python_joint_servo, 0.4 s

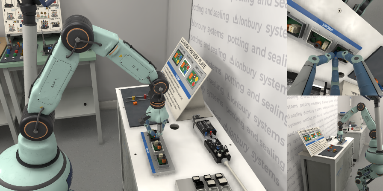R joints 1 14 110 1 45 -93, 424 -3 54, 1 1 -100, -3 100 1, 8, tips 0 -11 147, 12 6 147, -10 6 147. Torso joints 200. Base. Camera 185 -920 845, 17 83 -53, 98 -20 0
arm.servo_j([0.011, 0.239, 1.928, 0.012, 0.788, -1.624])
arm.gripper.move(0.008)
arm.move_thumb(0.000, -0.011, 0.147)
arm.move_index(0.012, 0.006, 0.147)
arm.move_middle(-0.010, 0.006, 0.147)
torso.move(0.200)
base.move(0.000, 0.000, 0.000)

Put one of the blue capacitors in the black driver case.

arm.servo_j([0.010, 0.247, 1.931, 0.012, 0.775, -1.624])
arm.gripper.move(0.000)
arm.move_thumb(0.000, -0.007, 0.145)
arm.move_index(0.005, 0.003, 0.144)
arm.move_middle(-0.002, 0.003, 0.143)
